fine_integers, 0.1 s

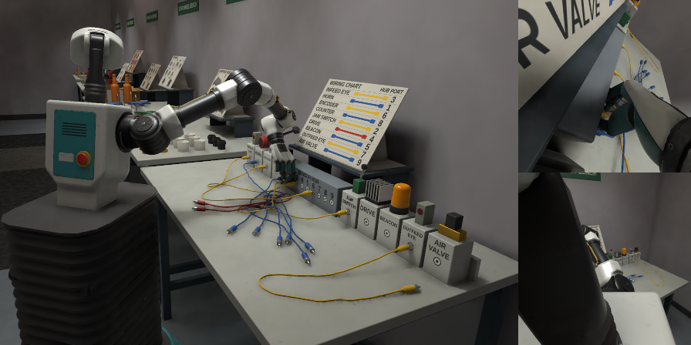R 438 -545 55, 2 -2 -100, -79 -62 0, 20, tips 16 27 125, 25 62 125, 7 63 125, -10 43 56, -22 42 51. Base. Camera -1011 -793 522, 93 23 -29, 25 -97 3
43845,-54544,5464,28146,-13645,423,2049,1569,2721,12474,2489,6229,12531,666,6312,12460,-1026,4327,5590,-2195,4169,5090,0,0,0

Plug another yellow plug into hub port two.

43216,-53843,7345,28028,-13891,396,2095,1569,2821,12474,2489,6329,12531,668,6356,12474,-1026,4227,5790,-2195,4069,5190,23,-26,0
